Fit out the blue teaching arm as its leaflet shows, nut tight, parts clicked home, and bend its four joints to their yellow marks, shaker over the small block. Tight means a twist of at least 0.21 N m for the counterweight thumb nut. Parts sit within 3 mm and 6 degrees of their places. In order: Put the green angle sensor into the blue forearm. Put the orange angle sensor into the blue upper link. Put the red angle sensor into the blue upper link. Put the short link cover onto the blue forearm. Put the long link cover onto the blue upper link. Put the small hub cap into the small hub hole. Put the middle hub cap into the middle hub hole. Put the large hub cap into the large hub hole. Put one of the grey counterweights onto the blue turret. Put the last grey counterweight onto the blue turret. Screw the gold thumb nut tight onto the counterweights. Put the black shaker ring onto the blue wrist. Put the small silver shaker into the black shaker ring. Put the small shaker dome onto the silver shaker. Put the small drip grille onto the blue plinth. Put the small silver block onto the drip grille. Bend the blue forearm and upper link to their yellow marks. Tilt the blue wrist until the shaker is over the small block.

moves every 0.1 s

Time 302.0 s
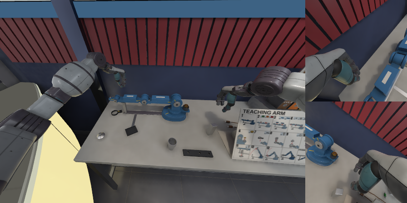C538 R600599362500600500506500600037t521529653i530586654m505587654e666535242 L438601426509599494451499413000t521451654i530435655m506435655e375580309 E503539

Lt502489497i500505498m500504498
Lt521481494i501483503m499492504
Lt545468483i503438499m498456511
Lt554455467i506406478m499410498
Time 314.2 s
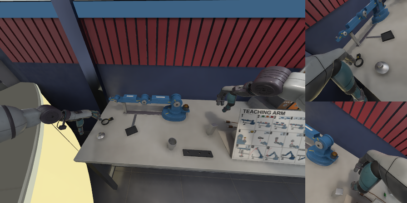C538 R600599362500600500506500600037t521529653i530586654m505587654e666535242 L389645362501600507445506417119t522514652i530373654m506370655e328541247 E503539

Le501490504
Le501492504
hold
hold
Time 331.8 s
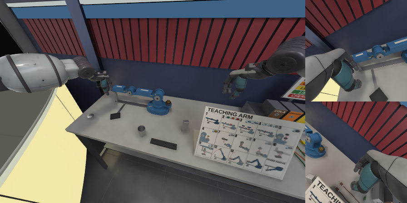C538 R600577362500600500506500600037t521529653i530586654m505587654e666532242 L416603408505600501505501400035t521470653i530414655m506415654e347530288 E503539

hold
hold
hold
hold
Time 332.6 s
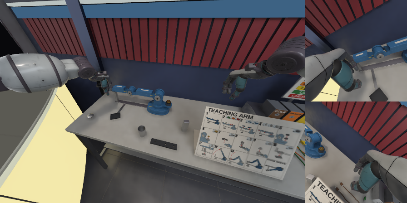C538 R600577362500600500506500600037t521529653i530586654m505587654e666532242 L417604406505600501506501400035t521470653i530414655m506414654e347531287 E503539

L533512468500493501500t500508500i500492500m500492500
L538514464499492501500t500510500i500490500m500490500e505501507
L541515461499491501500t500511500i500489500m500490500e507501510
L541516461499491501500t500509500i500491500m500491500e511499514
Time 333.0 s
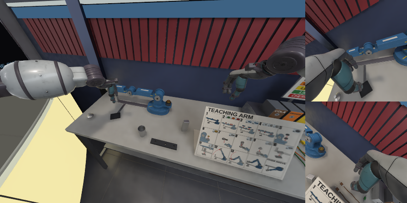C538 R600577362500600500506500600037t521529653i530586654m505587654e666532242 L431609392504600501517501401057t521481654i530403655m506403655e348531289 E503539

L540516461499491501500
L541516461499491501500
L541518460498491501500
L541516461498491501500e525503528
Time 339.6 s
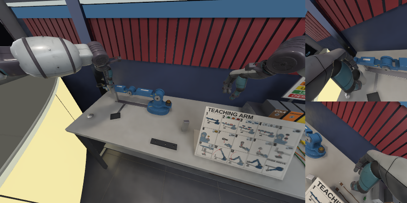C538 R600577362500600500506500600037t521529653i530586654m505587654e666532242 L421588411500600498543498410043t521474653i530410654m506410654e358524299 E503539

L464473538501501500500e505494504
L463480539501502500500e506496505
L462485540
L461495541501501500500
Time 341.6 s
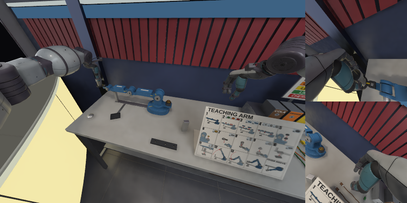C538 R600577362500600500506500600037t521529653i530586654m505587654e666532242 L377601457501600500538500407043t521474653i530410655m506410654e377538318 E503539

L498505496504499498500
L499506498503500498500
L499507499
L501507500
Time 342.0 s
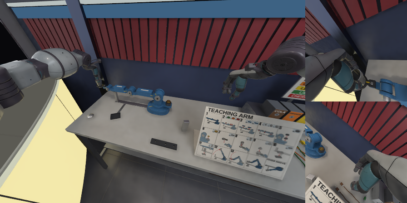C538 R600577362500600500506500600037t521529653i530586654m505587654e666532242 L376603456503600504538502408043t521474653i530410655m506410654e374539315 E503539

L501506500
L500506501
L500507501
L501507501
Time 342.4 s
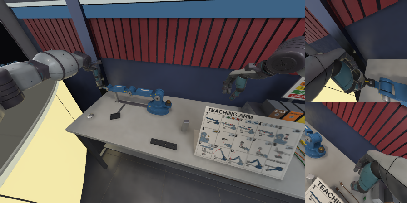C538 R600577362500600500506500600037t521529653i530586654m505587654e666532242 L376606456503600504538502407043t521474653i530411655m506410654e373540315 E503539

L501507501
L501507501
L501508501
L501508501
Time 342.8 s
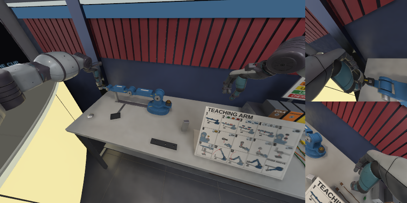C538 R600577362500600500506500600037t521529653i530586654m505587654e666532242 L376608456503600504538502408043t521474653i530411655m506411654e373541315 E503539

L501508502
L501507502
L501507502
L501506502
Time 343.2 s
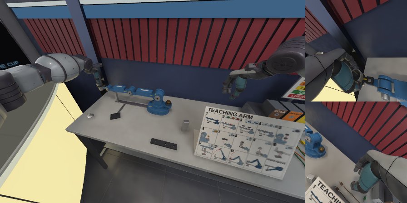C538 R600577362500600500506500600037t521529653i530586654m505587654e666532242 L376610456503600504538502408043t520475653i530412654m506411654e373542315 E503539

L501507503
L501508503
L501509502
L501511502
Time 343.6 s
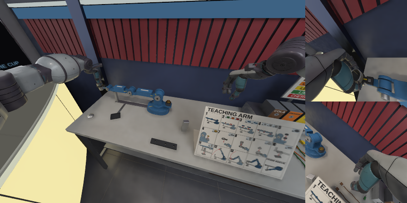C538 R600577362500600500506500600037t521529653i530586654m505587654e666532243 L376610456503600504538502408043t520475653i530412654m506411654e373543316 E503539

L501512503
L501513503
L501515503
L501516503
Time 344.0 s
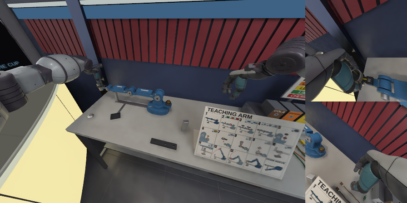C538 R600577362500600500506500600037t521529653i530586654m505587654e666532243 L376611456503600504538503408043t520475653i530413654m506411653e374543316 E503539

L501516503e502501502
R499501503 L499503503e500500500
R499502503 L500503503
L500504503
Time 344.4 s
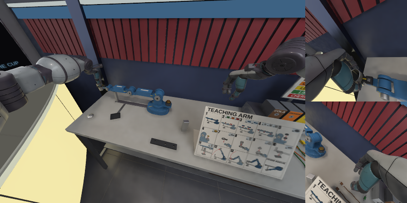C538 R600577362500600500506500600037t521529653i530586654m505587654e666532242 L376612456503600504538502407043t519476653i530414654m506412653e374543316 E503539

hold
hold
hold
L500501501
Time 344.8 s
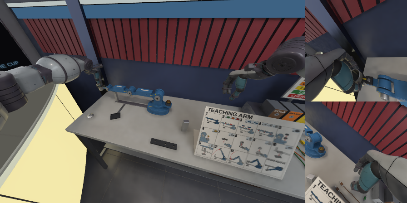C538 R600577362500600500506500600037t521529653i530586654m505587654e666532242 L376612456503600504538502407043t519476653i530414654m506412653e374543316 E503539

hold
L500502502
hold
hold
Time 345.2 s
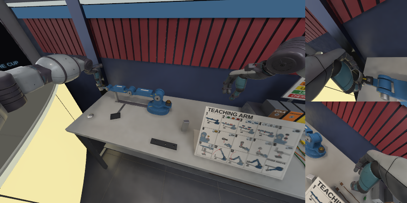C538 R600577362500600500506500600037t521529653i530586654m505587654e666532242 L376611455503600504538502407043t520476653i530413654m506411654e373543315 E503539

Lt501489499i500505499m500503500
L501503502t500501500i500501500m500501500
L501504502i500499500m500499500
hold
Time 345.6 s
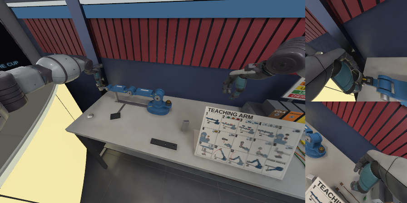C538 R600577362500600500506500600037t521529653i530586654m505587654e666532242 L377612456503600504538502407046t519479653i530413654m506411654e374543315 E503539

Lt500499500i500498500m500498500
Lt501500500i500498500
Lt501503500i500495500m500495500
Lt502507500i500490500m500492500
Lt502507500
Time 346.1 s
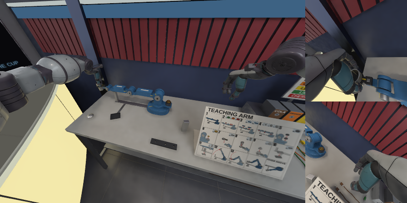C538 R600577362500600500506500600037t521529653i530586654m505587654e666532242 L377612456503600504538502407056t520482653i530407654m506405654e374544315 E503539

Lt501502500
Lm500498500
Lt500498500
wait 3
L500500500
L500493500t500496500i500503500m500503500
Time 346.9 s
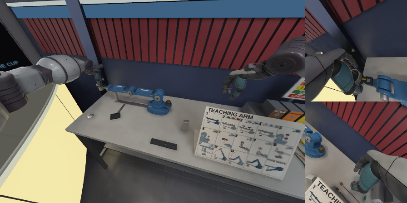C538 R600577362500600500506500600037t521529653i530586654m505587654e666532242 L377612456503600504538502407062t521483653i530402654m505401654e374544315 E503539

L499482499t500493500i500507500m500506500
L499477499t500490500i500510500m500509500
L499481499t500489500i500511500m500510500
L499488498500499500500t501500500i499500500m500499500
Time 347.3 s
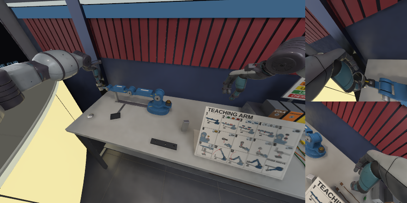C538 R600577362500600500506500600037t521529653i530586654m505587654e666532242 L377604456503600504538503408040t521472653i530413654m506411654e373541315 E503539

L499493497t501494499i499503500m500501500
L499496494t500501500i500501500m500501500
L498498491t500497500i500504500m500504500
L496499483499499501500t499497500m500504500e484493486
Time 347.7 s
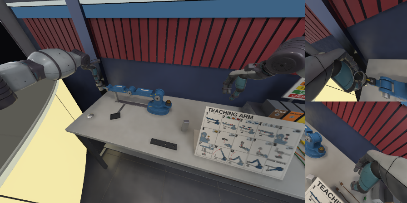C538 R600577362500600500506500600037t521529653i530586654m505587654e666532242 L376603452503600504539503408037t522471653i530415654m506412654e370539312 E503539

L495500473t499500500i500499500m500501500e475492478
L493500461499498500500t500494499i500504499m500502500e466493469
L491501451499498500500t500500501i500501500m500501500e460495460
L490503446499498500500t500499500m501500500e460497456
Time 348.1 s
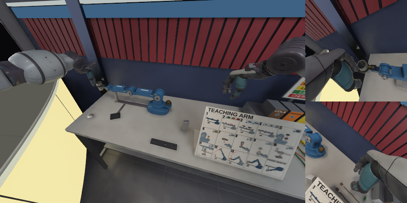C538 R600577362500600500506500600037t521529653i530586654m505587654e666531242 L373603436502600504541503409033t521468653i530416654m506414654e357536300 E503539

L489510444498497500500t501493499i500504500m500503500e464501457
L490517447498497500500t500499500i500499500m500499500e469504459
L492526451498497500500t500495499i500502500m500501500e474507463
L493535456498498500500t499504501i500498501e480510470
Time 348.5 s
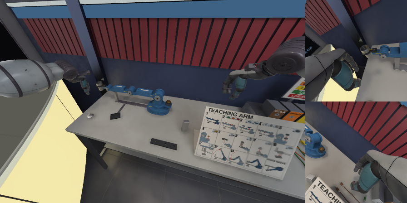C538 R600577362500600500506500600037t521529653i530586654m505587654e666531242 L370611414501600503545502411028t522464653i530418654m506415654e343537283 E503539

L493542461498498500500e484512474
L493544466498498500500e488511479
L494547468498497501500e491512483
L495542472e493511486
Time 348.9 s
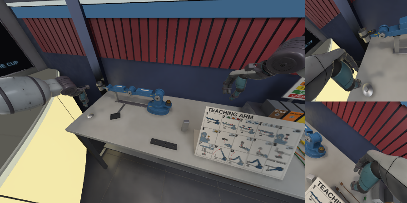C538 R600577362500600500506500600037t521529653i530586654m505587654e666532242 L367629400500600501548501412032t521468653i530416655m506415654e338542273 E503539

L496535476499498500500e494509488
L497530482e497507494
L498527489
L499519495
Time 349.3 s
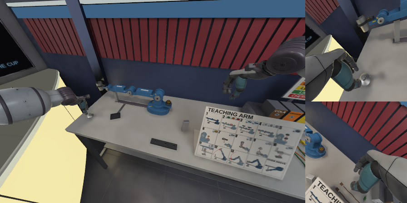C538 R600577362500600500506500600037t521529653i530586654m505587654e666532242 L366641393500600500549500413032t521468653i530416655m506415654e336546270 E503539

L500511498
hold
hold
L500499500
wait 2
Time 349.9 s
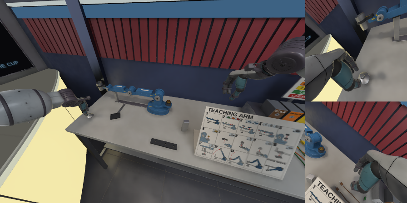C538 R600577362500600500506500600037t521529653i530586654m505587654e666532242 L366643393500600500549500413032t521468653i530416655m506415654e336546270 E503539

hold
L500499500
hold
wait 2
L504506503500499500500
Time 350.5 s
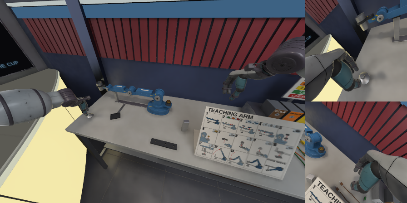C538 R600577362500600500506500600037t521529653i530586654m505587654e666532242 L366642393500600500549500413032t521468653i530416655m506415654e336546270 E503539

L508512506
L508516506
L505514504
L502509500499500500500
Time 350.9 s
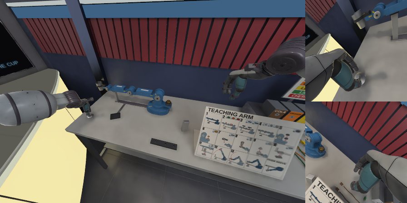C538 R600577362500600500506500600037t521529653i530586654m505587654e666532242 L368648394500600500550500413032t521468653i530416655m506415654e338548273 E503539

L500503499
hold
L500500500t500497500i500503500m500501501
Lt500494500i500507500m500504501
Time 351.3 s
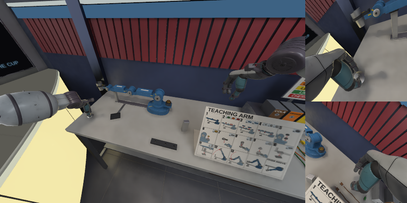C538 R600577362500600500506500600037t521529653i530586654m505587654e666532242 L368649394500600499550499413031t521468654i530417655m506416654e339549274 E503539

Lt500494500m500505500
Lt500494500i500507500m500506500
Lt500495500i500507500m500506500
Lt500495500i500507500m500505500
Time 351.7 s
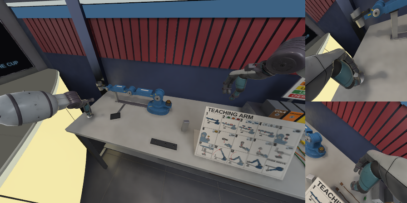C538 R600577362500600500506500600037t521529653i530586654m505587654e666532242 L368649394500600499550499413016t521461654i530425655m506422655e339549274 E503539

Lt500500499i500502499m500506499
Lm500506500
Lm500505500
Lm500505500
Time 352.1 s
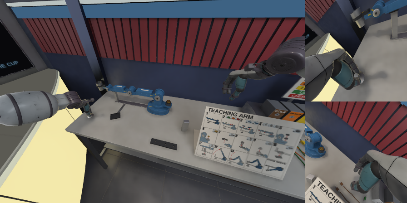C538 R600577362500600500506500600037t521529653i530586654m505587654e666532242 L368649395500600499550499413013t521462653i530427655m506429655e338549274 E503539

Lt501500500m500506500
Lt501499500m500501499
Lt501493499i500504499m500502498
Lt501488497i500507498m500503498
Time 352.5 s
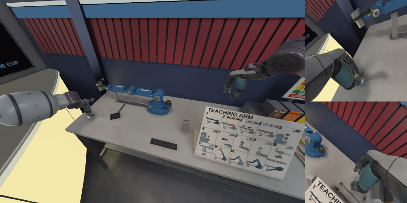C538 R600577362500600500506500600037t521529653i530586654m505587654e666532242 L368649394500600499550499413012t522462653i530427654m506432654e338549274 E503539

Lt501488497i500508498
Lt500491498i500506498
hold
Lm500502499
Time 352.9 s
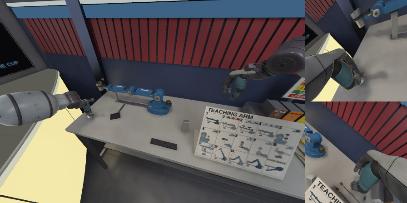C538 R600577362500600500506500600037t521529653i530586654m505587654e666532242 L368648394500600499550499413010t522461653i530428654m506432654e338549274 E503539

hold
hold
hold
L501489503
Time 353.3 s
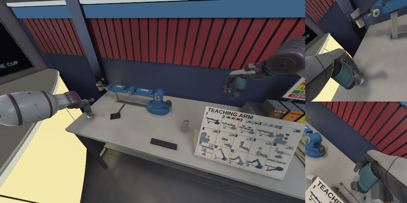C538 R600577362500600500506500600037t521529653i530586654m505587654e666532242 L368648394500600499550499413010t521461653i530428654m506433654e338549274 E503539

L501478507
L502472513t501490497
L502474518500501500500t501491497e505490510
L504469528
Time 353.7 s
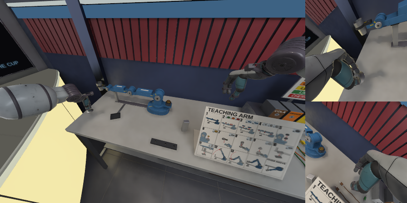C538 R600577362500600500506500600037t521529653i530586654m505587654e666532242 L369637401500600499549499413009t521460653i530428654m506432654e339546276 E503539

L505463536500501500500t501492498
L505461539
L505459540500501499500e517487526
L505458540e519486527
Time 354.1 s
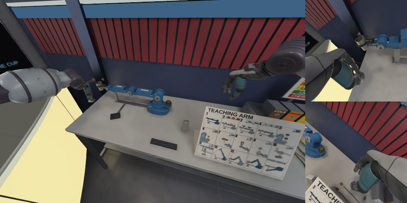C538 R600577362500600500506500600037t521529653i530586654m505587654e666532242 L371621417501600499548498412009t521460653i530428654m506432654e345542286 E503539

L505457540500501500500t502492498e521486528
L505459539500501500500t502491498i499507498e523488529
L505460539t502492498e524488528
L505463539501501500500m500501500e526489528
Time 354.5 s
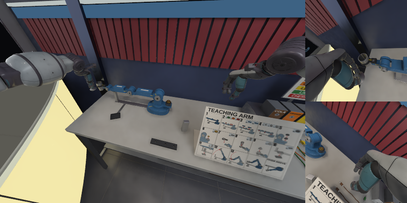C538 R600577362500600500506500600037t521529653i530586654m505587654e666531242 L373604433502600499547498412009t521460653i530428655m506433654e355536297 E503539

L505471537t502490497i500508497e528492528
L505478538501501500500t502489497i500509497m501502499e531495529
L505489537t502488497e534500530
L504497532e532503527
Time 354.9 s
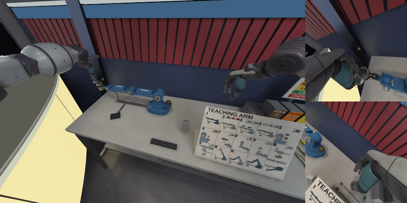C538 R600577362500600500506500600037t521529653i530586654m505587654e666532242 L375596449502600499546498411009t522460653i530428655m506432654e368534310 E503539

L503499525
L501503517
L501507510
L500508506t502490497m500502499
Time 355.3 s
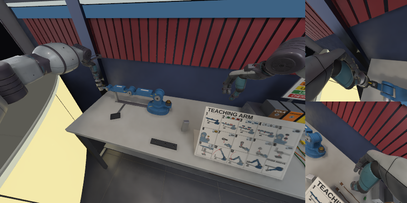C538 R600577362500600500506500600037t521529653i530586654m505587654e666532242 L376598455502600499546498411009t522460653i530428655m506432654e377536317 E503539

L501509504t501492498i499507497m500501499
L500507502
L500503501
Lt502492498m500501500
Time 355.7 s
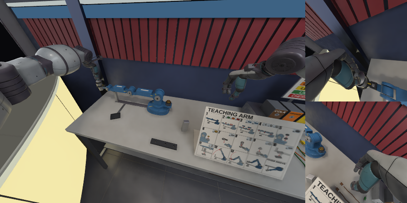C538 R600577362500600500506500600037t521529653i530586654m505587654e666532242 L376600456501600499546499411010t521460653i530428654m506432654e378538318 E503539

L500499500500501500500
hold
L500500500
hold
hold
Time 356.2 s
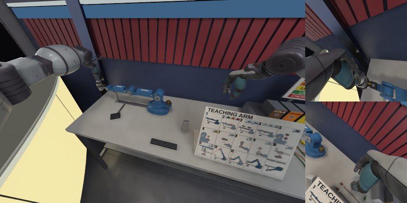C538 R600577362500600500506500600037t521529653i530586654m505587654e666532242 L376600456501600499545499411010t522460653i530428654m506432654e378538318 E503539

L499501499
L499502497501500500500
L498503496
L498504496501500500500
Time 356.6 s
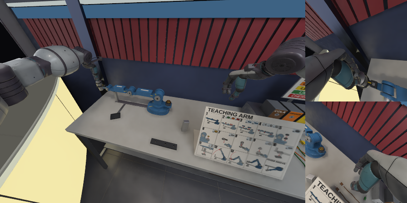C538 R600577362500600500506500600037t521529653i530586654m505587654e666532242 L375601455501600500545500411010t522460653i530428654m506432654e376538317 E503539

L500505498
L500506499
L500505500
L500504500
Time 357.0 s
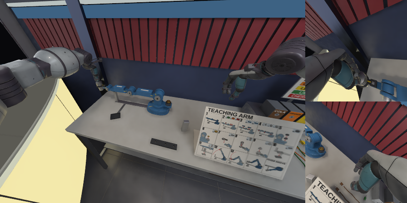C538 R600577362500600500506500600037t521529653i530586654m505587654e666532242 L375603455501600501545500411009t522460653i530428654m506432654e375539316 E503539

L501505500
L501506500t502490497i500509497
L501507500t502489497i500510497m500502500
L500508500t502488497
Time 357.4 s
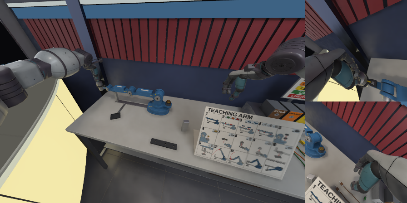C538 R600577362500600500506500600037t521529653i530586654m505587654e666532242 L375603455501600501545501411009t522460653i530428654m506432654e375539317 E503539

R500500501 L500509500
L500511500
L501512500t501487496m500501500
L501513500
L501514500
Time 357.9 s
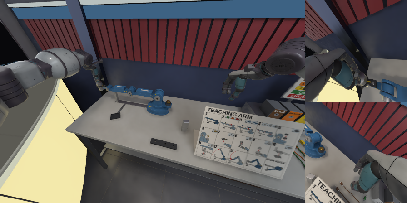C538 R600577362500600500506500600037t521529653i530586654m505587654e666532243 L375604456501600502545501411009t522460653i530429654m506432653e375540317 E503539

L500515500i499508497m500503499
R499501502 L500502501
hold
hold
